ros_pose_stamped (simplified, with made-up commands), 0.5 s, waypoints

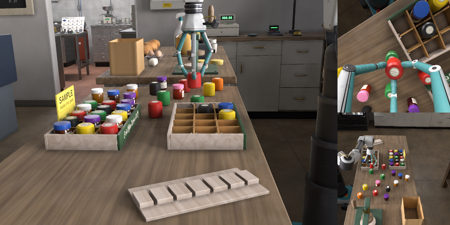R 459 -65 127, 0 0 -100, 82 57 0, 40, tips 0 -25 198, 23 14 199, -23 14 199. Base. Camera 332 1199 351, 16 -95 -27, -99 -16 -3
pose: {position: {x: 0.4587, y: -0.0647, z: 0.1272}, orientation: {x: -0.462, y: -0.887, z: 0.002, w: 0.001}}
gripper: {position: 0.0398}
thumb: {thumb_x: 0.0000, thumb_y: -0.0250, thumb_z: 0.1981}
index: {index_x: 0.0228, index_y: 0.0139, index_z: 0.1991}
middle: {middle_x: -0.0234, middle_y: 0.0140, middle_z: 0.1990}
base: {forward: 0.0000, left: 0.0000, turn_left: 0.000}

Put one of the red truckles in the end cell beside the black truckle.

pose: {position: {x: 0.4182, y: 0.0194, z: 0.1177}, orientation: {x: -0.095, y: -0.995, z: 0.001, w: 0.002}}
gripper: {position: 0.0252}
thumb: {thumb_x: 0.0000, thumb_y: -0.0072, thumb_z: 0.1933}
index: {index_x: -0.0020, index_y: -0.0010, index_z: 0.1896}
middle: {middle_x: 0.0023, middle_y: -0.0006, middle_z: 0.1893}
base: {forward: 0.0000, left: -0.0002, turn_left: 0.000}
